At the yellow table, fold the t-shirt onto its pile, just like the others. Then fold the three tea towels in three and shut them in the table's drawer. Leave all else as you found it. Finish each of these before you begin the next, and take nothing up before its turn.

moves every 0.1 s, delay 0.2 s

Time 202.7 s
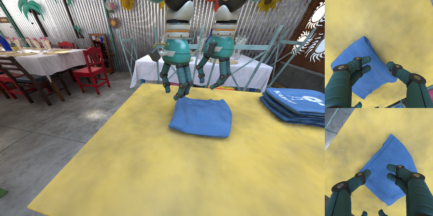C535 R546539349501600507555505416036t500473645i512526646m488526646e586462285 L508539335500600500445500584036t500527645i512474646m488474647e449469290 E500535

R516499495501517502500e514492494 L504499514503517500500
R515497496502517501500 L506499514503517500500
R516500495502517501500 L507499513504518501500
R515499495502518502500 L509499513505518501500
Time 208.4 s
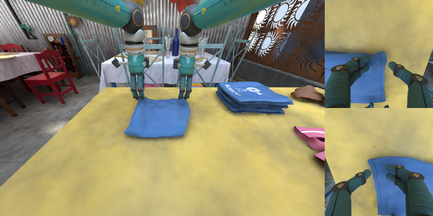C535 R521553354500600506499506400034t500473645i512524646m488525646e559475290 L477550353500600506501494600044t500531645i512470647m488470647e436476289 E500535

R501508500499500500500 L501508501499500500500
R500505500 L502506501
hold
hold
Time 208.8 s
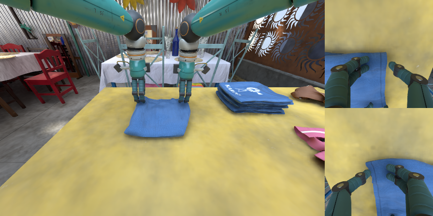C535 R521557353500600504499504400034t500473645i512524646m488525646e557477289 L477555353500600504501496600044t500531645i512470647m488470647e440479289 E500535

R500500500 L500500500
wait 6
Lm500499500
hold
hold
hold
hold
R500501500
R500503500
R500506500
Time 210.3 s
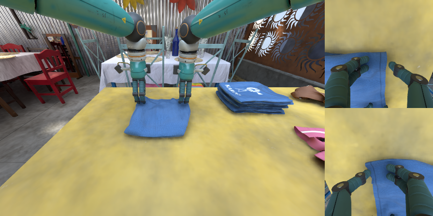C535 R521557354500600504499504400034t500473645i512524646m488525646e557478289 L477555353500600504501496600044t500531645i512470647m488470647e440479289 E500535

R500507500 Lm500501500
R500506500
R500504500
hold
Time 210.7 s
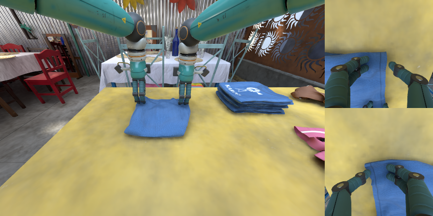C535 R521560354500600504499504400034t500473645i512524646m488524646e556479289 L477555353500600504501496600044t500531645i512470647m488470647e440479289 E500535

Ri500501501
Rm500501501
hold
hold
Ri500502501
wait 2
